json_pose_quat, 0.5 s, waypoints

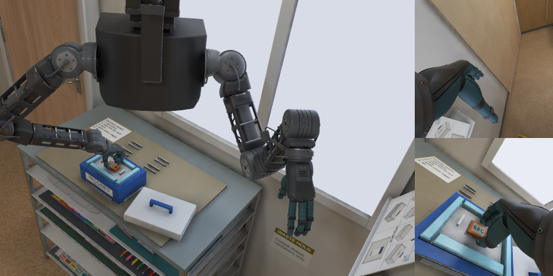R -132 -159 115, -1 -1 -100, -73 68 1, 36, tips 15 20 124, 24 71 125, 6 71 125, -10 42 56. L 546 343 566, 0 0 -100, -100 0 0, 96, tips 15 12 123, 21 -106 124, 4 -106 125, -13 -107 122. Base. Camera 1168 10 1270, -78 14 -60, 9 99 11
{"right": {"position": [-0.132, -0.159, 0.115], "rotation": [0.006, 0.400, -0.916, 0.000], "gripper": 0.036, "thumb": [0.015, 0.020, 0.124], "index": [0.024, 0.071, 0.125], "middle": [0.006, 0.071, 0.125], "ring": [-0.010, 0.042, 0.056]}, "left": {"position": [0.546, 0.343, 0.566], "rotation": [0.000, 0.707, -0.707, 0.000], "gripper": 0.096, "thumb": [0.015, 0.012, 0.123], "index": [0.021, -0.106, 0.124], "middle": [0.004, -0.106, 0.125], "ring": [-0.013, -0.107, 0.122]}, "base": [0.000, 0.000, 0.000]}

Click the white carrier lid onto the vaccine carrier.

{"right": {"position": [-0.089, -0.113, 0.140], "rotation": [0.004, 0.404, -0.915, -0.004], "gripper": 0.028, "thumb": [0.016, 0.026, 0.124], "index": [0.023, 0.066, 0.125], "middle": [0.006, 0.068, 0.125], "ring": [-0.010, 0.040, 0.066]}, "left": {"position": [0.546, 0.342, 0.566]}}
